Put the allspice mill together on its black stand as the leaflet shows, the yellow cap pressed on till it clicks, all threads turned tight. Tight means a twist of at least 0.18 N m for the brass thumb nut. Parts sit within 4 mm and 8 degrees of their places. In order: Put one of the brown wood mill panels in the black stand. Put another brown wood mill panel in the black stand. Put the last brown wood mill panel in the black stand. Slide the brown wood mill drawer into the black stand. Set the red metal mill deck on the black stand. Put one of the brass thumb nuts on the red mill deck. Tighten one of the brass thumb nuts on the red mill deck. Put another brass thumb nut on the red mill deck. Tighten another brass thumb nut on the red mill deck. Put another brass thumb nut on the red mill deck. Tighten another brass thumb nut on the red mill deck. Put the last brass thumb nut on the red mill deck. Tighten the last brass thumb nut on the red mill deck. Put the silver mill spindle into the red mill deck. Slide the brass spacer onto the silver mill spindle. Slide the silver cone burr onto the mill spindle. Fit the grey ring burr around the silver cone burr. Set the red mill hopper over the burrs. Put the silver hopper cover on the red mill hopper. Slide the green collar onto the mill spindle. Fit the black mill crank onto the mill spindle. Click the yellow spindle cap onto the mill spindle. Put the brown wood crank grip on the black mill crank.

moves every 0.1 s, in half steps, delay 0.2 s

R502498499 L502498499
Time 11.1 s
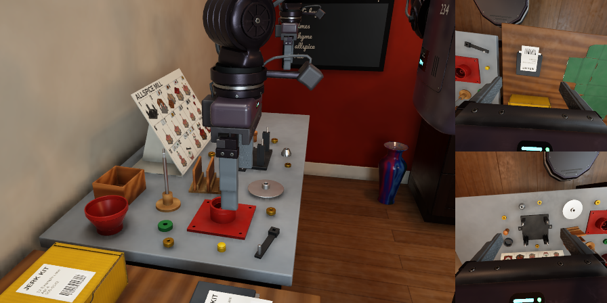C523 R551555546500600500479500402110e624468537 L505562363500600500479500402110e562472318

hold
L502498496
L502496492501498502500
L502494487501496502500
L500492481501494502500
L498490478499494503500e510494496
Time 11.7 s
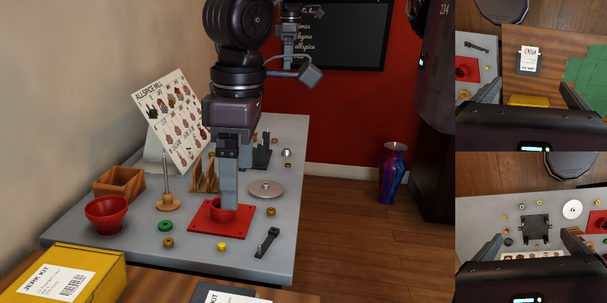C523 R551555546500600500479500402110e624468537 L505562363499600500480500402110e563472317

L499490475500492504500e514492496
L499488472502490503500e518496491
L499486468502490503500e520500487
R503498498 L500486465503490505500e522500486
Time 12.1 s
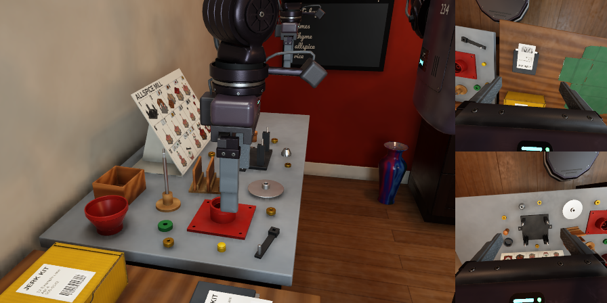C523 R551555546500600500479500402110e624468537 L505560358497600501485500401110e567471314

L502486461503488505500e526500484
L504486460505486504500e527502483
L504486460505486504500e528506480
L505488462506486506500e528510480
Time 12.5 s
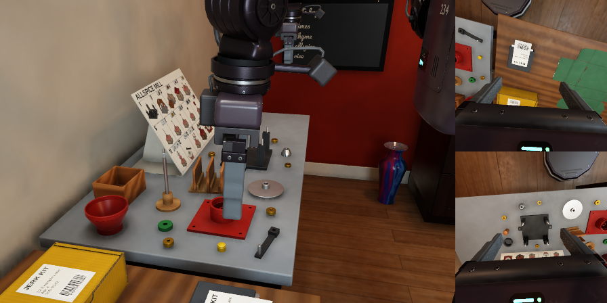C523 R551555546500600500479500402110e624468537 L504557350494600503494503400110e573472310

L507490463508486505500e530512479
L508492464509486504500e531514478
L510494466509486504500e530518479
L511498468512486504500e530522479
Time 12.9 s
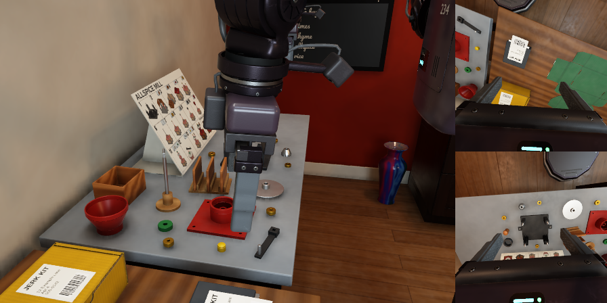C523 R551555546500600500479500402110e624468537 L505555343490599507503507400110e579474306

L509502473512486504500e530524479
L511504479514486503500
L512506485515488502500
L510510494515492502500
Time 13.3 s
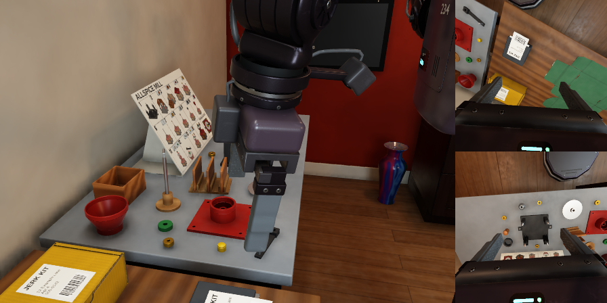C523 R551555546500600500479500402110e624468537 L507555335486598516514518403110e588482299

L509512499515494502500e513540483
L507514507517494501500e510546482
L504514514517496501500e507546484
L504514521517498501500e500546488
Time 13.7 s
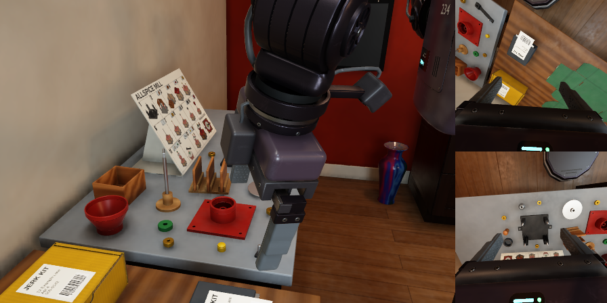C523 R551555546500600500479500402110e624468537 L508557334483595525520528406110e592488296

L502514529517500501500e494550490
L500512538517502501500e488552491
L497510542514506501500e480550494
L496508547514508501500e474540500
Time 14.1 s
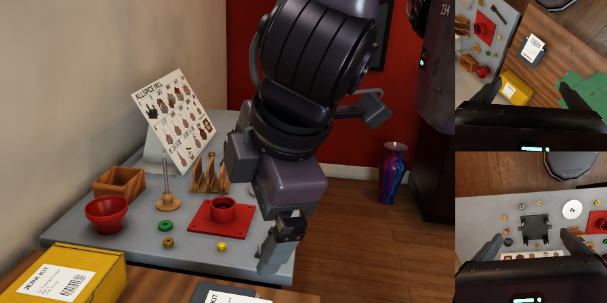C523 R551555546500600500479500402110e624468537 L508560339482591538521541411110e593498293

L495506550513508502500e474540500
L493502554511510503500e469536503
L494498555510512501500e462526507
L495496557508514502500e459520509
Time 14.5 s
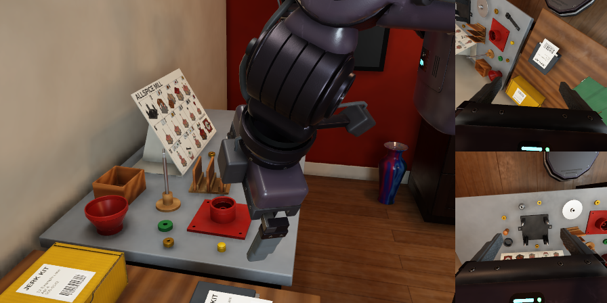C523 R551555546500600500479500402110e624468537 L507562349484586548517551415110e589507293

L494492555507514503500
L496490554504514502500
Re494500499 L497488551500514504500e459506514
L498486546498514504500e460498515
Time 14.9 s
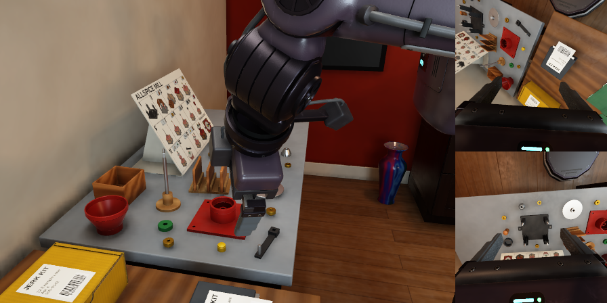C523 R551555546500600500479500402110e624468537 L504561362488582555506556418110e580512295

L496480547496516505500e458488516
L497482542496516505500e461482517
L497482533494514506500e466482517
L498482527493512507500e469478519
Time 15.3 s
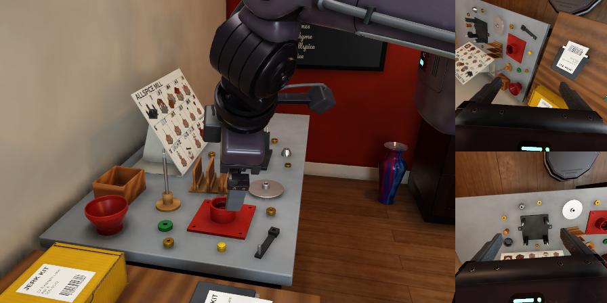C523 R551555546500600500479500402110e624468537 L503559373492583555496555416110e572510298

L498482523490510506500e472472515
L498480515490508506500e476468517
L496480509490508506500e479470515
L496482505490506506500e483466515
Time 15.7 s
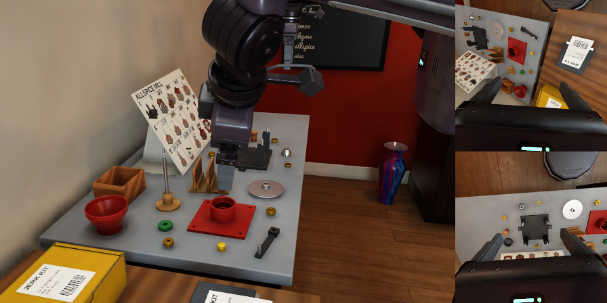C523 R551555546500600500479500402110e624468537 L502555378493586551487550414110e567507300

L497482502488506507500e486462516
L496480498488504507500e489462516
L494482494487502506500e489464516
L495482491488502507500e494468513
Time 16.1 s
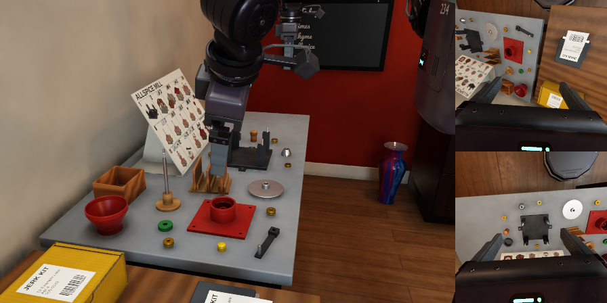C523 R551555546500600500479500402110e624468537 L501551379491589544480542411110e565499303

L495482489490502506500e497470511
L496482486490500506500e499472510
L496482486490500506500e500470512
L496484486491500505500e502470511
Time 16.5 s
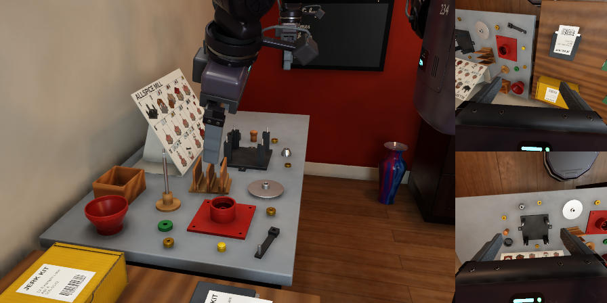C523 R551555546500600500479500402110e624468537 L499548378488593536476532408110e564493305

L496484486491498505500e502476508
L498486485493498504500e501478509
L499488487493498504500e501480509
L498490489495498503500e501482509
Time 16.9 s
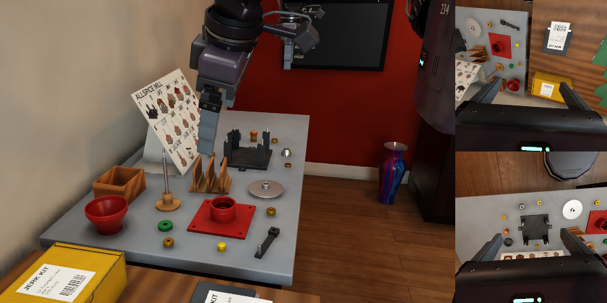C523 R551555546500600500479500402110e624468537 L498544375484594529476525406110e565487306

L501492490497500502500
L500492493497500502500
L501496494
L501496497
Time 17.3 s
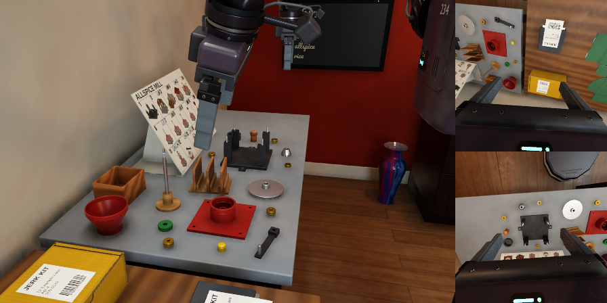C523 R551555546500600500479500402110e624468537 L497542372481595525476520405110e566484307

hold
hold
hold
hold
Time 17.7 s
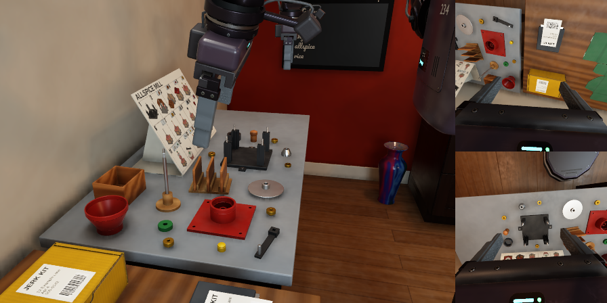C523 R551555546500600500479500402110e624468537 L497541372481595524476520405110e566484307

L503500498
L506498499
hold
hold
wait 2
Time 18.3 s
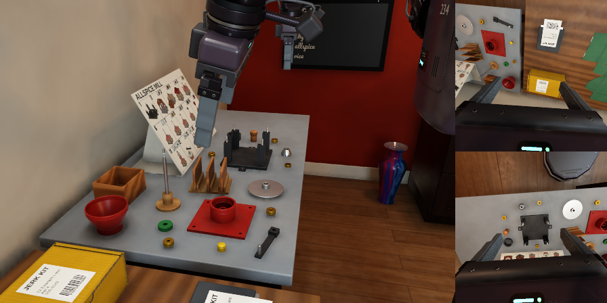C523 R551555546500600500479500402110e624468537 L497541372481595524476520405110e567484307

R503498501
R507498503501502502500
R509496506499504503500
R510496508498506504500
R511496510498506504500
R515494512498508504500e512500500
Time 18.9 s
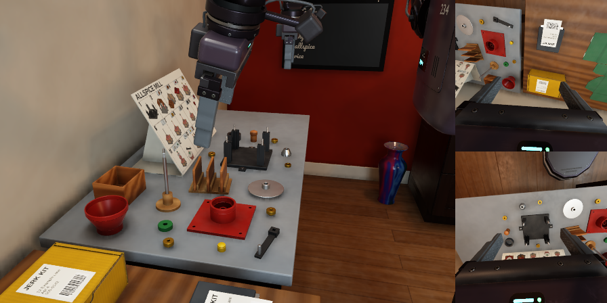C523 R552555547499600500477499403110e625469537 L497541372481595524476520405110e567484307

R516494514498510504500
R518494515497510507500
R521498515497510507500
R521498515494512506500e524510504
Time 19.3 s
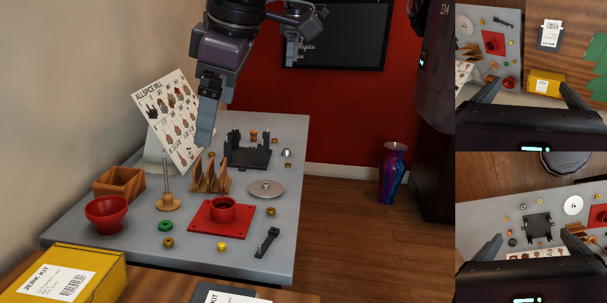C523 R555554550495600497470496405110e632471538 L497541372481595524476520405110e567484307

R520500513493514507500e525512503
R519502512494514509500
R520504509493512507500
R519506507491512508500
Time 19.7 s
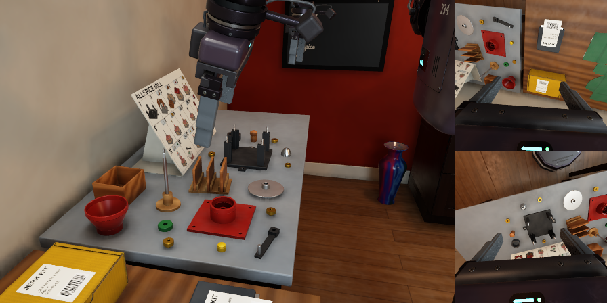C523 R558554553490599494462490408110e637473539 L497541372481595524476520405110e567484307

R515510502489512509500
R512514497486512508500e526536512
R510516494486510508500e523542514
R504518488486510508500e522544512
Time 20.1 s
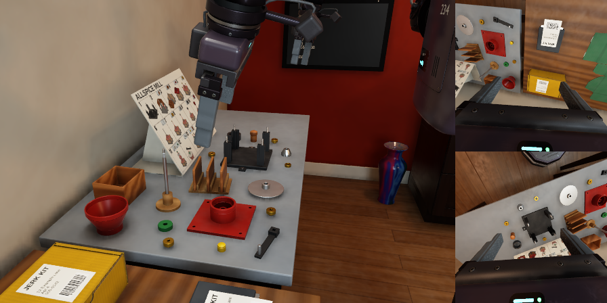C523 R562557555482597486454479414110e646481542 L497541372481595524476520405110e566484307

R500518481486508508500e516544511
R494518475485506509500e510550513
R489518471485504509500e504552514
R483518466484502508500e498552515
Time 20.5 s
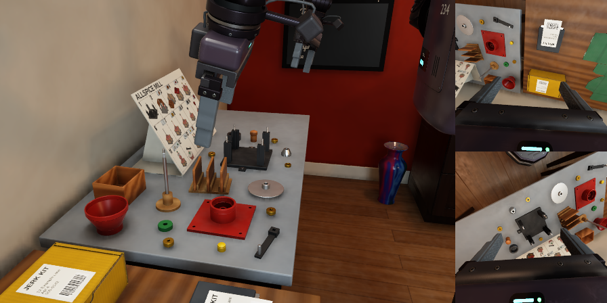C523 R561560552475594478451468419110e650488543 L497541372481595524476520405110e566484307

R479516462485498507500e491550515
R474514457485496507500e483550515
R468508452488496507500e482544513
R464504449488494507500e475540513
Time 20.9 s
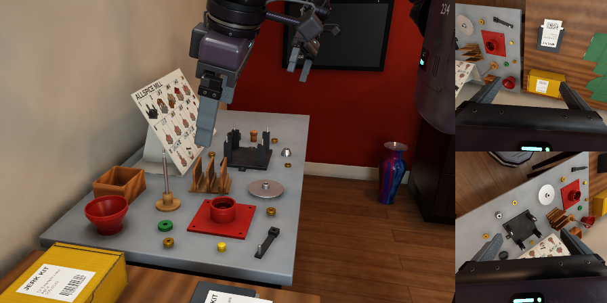C523 R556565543469589466453454424110e650502547 L497541372481595524476520405110e566484307

R465502447490492506500e468538513 L502500496
R465498447491490505500e463534513
R463492448493488504500e458524512
R466490448495488503500e457516510
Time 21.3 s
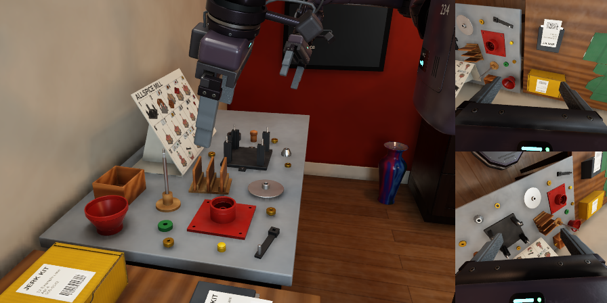C523 R548566532467584457460447425110e644509549 L497541372481595524476519405110e566484307

R466488448498488504500
R468484449500488504500
R472480454502488503500e457508506
R475480459504488502500e455488504 Le498494504
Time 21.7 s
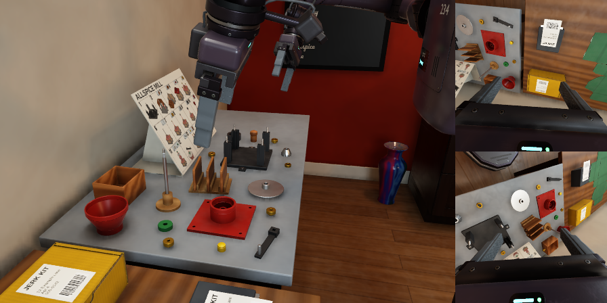C523 R540564523469583453467444424110e638512551 L497541372481595524476519405110e567484307

R477480463508488502500e459480502
R475474464511486503500e456472501
R478470469513488502500e458466500
R483472476513490502500e460468496
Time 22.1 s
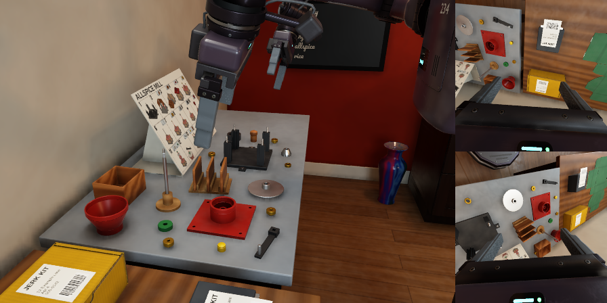C523 R535560515472584453475446419110e630512551 L497541372481595524476519405110e567483307

R487474482513492502500e466468495
R489476490514494501500e475466497
R492476495515496502500e477464493
R494478499514498501500e481464493
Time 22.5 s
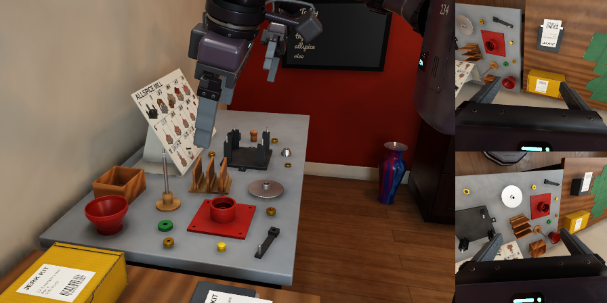C523 R531554510475589461482456412110e621503551 L497541372481595524476520405110e567484307

R497476502513498502500e482464490
R496476505513498502500e488466491
R497478507513500502500e489466490
R499480510513500502500e492468491
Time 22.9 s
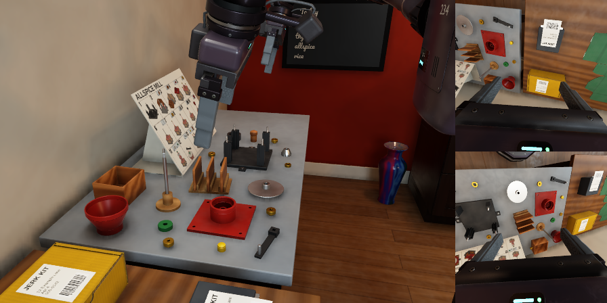C523 R529549510475592470484465408110e619495549 L497541372481595524476520405110e567484307

R502480511513500502500e495470491
R502482511513502502500e496470490
R502484511510502501500e496474490
R504484510507502500500e498478492
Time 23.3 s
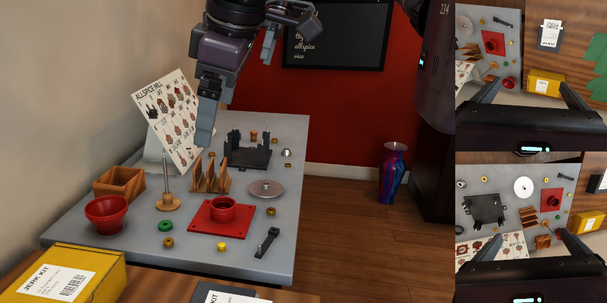C523 R529545513474594478484473405110e618491548 L497541372481595524476520405110e567483307

R504486510507502500500e499482494
R502488508507502500500e496484493
R503492505e497488495
R502494503503500501500e498490497
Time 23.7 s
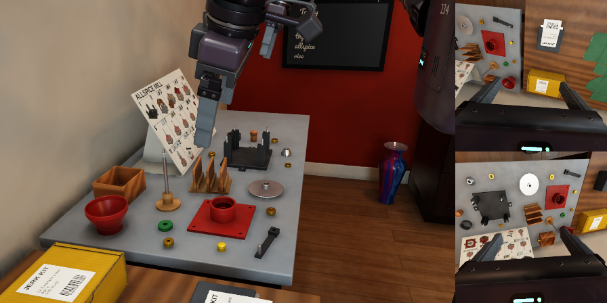C523 R529542515473595484482479404110e619486546 L497541372481595524476520405110e567483307

R502496503
hold
hold
hold
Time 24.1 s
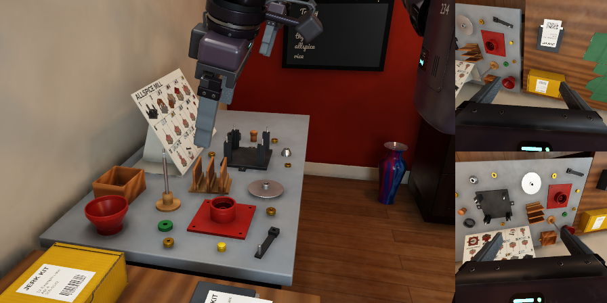C523 R529542516473595486482481404110e619484546 L497541372481595524476520405110e567483307

hold
R503498498
R505498497
R506498499
R504498500
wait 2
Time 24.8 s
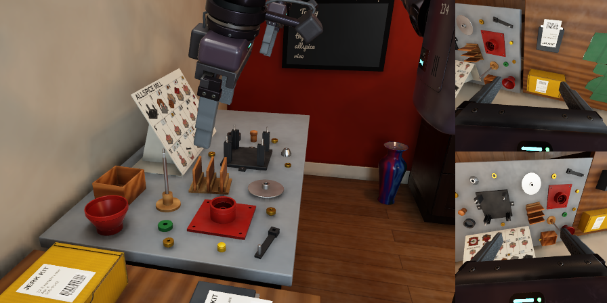C523 R529541516473595486482481404110e619485546 L497541372481595524476520405110e567483307

R495514496504490500460
R486532490509478499460
R475558482513460499460
R466578479518444498500
R460590478521436499460
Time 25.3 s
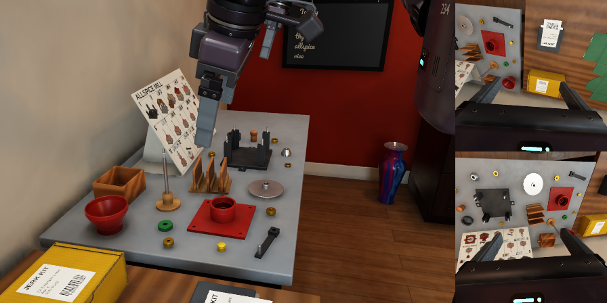C523 R528545515474596487490484402110e616484545 L497541372481595524476520405110e567483307

R458594474520432497460e413510476
R458594474518430496460e406526473
R458596474518430496460e405534467
R458594474516430495460e406540462
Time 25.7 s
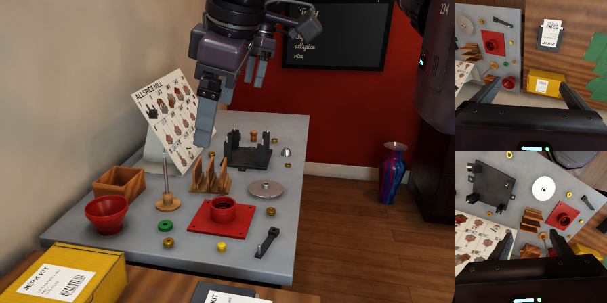C523 R519564510482598491535497407070e601483541 L497542372481595524476519405110e567483307

R458594474513430494472e409544455
R460594478510434494500e416540448
R464588480510440494500e424546446
R471576483509448495500e436550450
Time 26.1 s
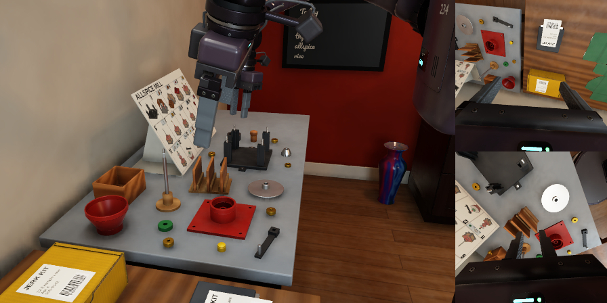C523 R508588503492600495582504443030e577494530 L497541372481595524476520405110e567484307

R477566486504458495500
R479558489502466496500e461542460
R486554492503474498500e467544466
R492542495502484499500
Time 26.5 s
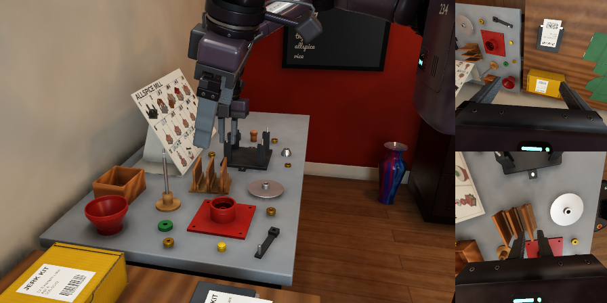C523 R501603499498600498597501474022e568501523 L497542372481595524476520405110e567484307

R497528499
R503516501501498502500
hold
R504498502500500500500
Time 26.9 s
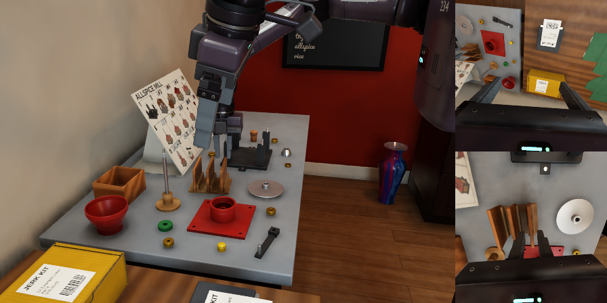C523 R499613498500600499599500487022e563508518 L497542372481595524476520405110e567483306

hold
hold
hold
hold
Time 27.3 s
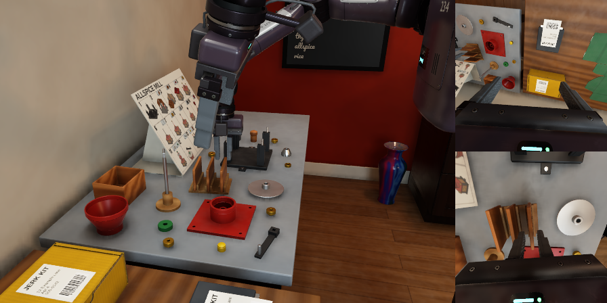C523 R499614498500600500599500488022e563508518 L497541372481595524476520405110e567483306

hold
R502498503
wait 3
R504516500
R504534500
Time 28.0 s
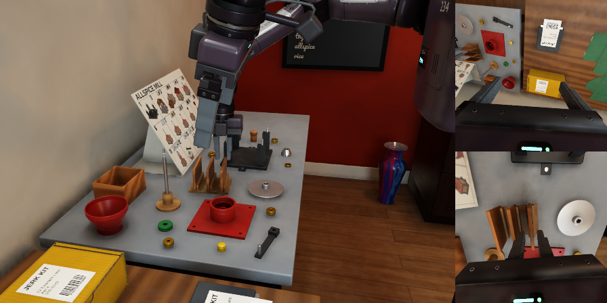C523 R499614498500600500599500488022e563508518 L497542372481595524476520405110e567483306

R503544501502498499500
R502544499
R503536501
R503524501
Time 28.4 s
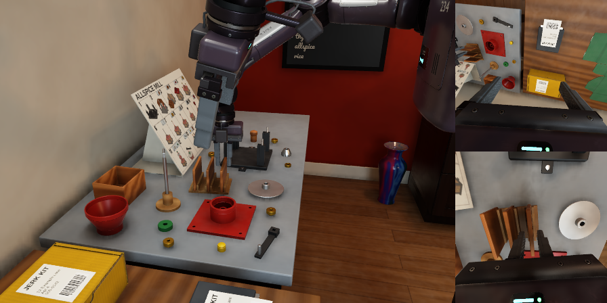C523 R499620498500600500599500488022e562512516 L497541372481595524476520405110e567483306

R503510501
R504502502
hold
R504498502498500501478
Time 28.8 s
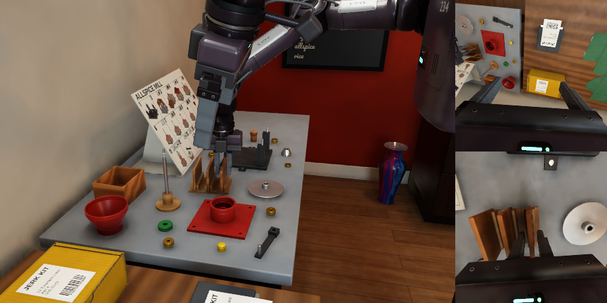C523 R499626498500600500599500488022e561516514 L497542372481595524476520405110e567483306

R503498501
hold
hold
hold
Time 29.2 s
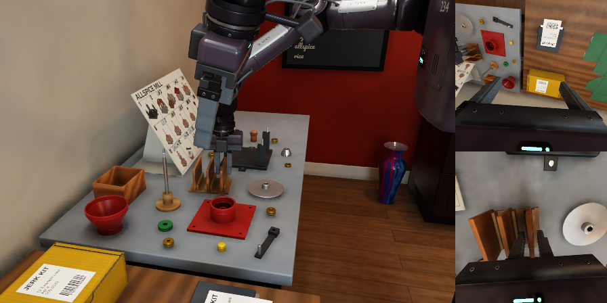C523 R499626498500600500599500488022e561516515 L497542372481595524476520405110e567483306

hold
hold
hold
R503480501
R503456501
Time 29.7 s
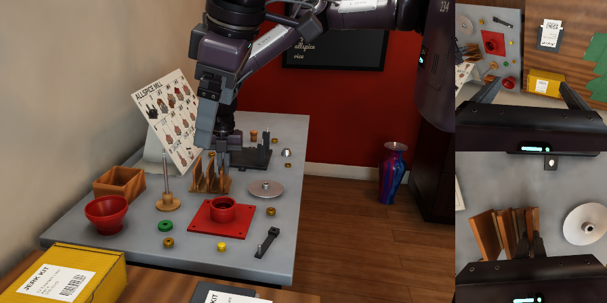C523 R499626498500600500599500488007e561516515 L497542372481595524476520405110e567483306

R503430501
R506414506
R508412528500502500500e515446517
R510422555500504500500
